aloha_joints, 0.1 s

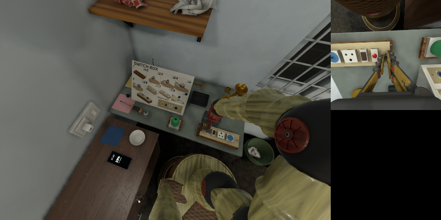R joints -6 -17 50 118 0 28 11, 359 34 69, 0 0 -100, 8 100 0, 8. Torso joints 210. Base. Camera 35 208 851, 44 12 -89, 26 -97 0
[-0.103, -0.289, 0.866, 2.066, -0.007, 0.494, 0.187, 0.06, 0.210, 0.000, 0.000, 0.000]

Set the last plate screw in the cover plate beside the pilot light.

[-0.103, -0.289, 0.866, 2.066, -0.006, 0.494, 0.186, 0.13, 0.210, 0.000, 0.000, 0.000]
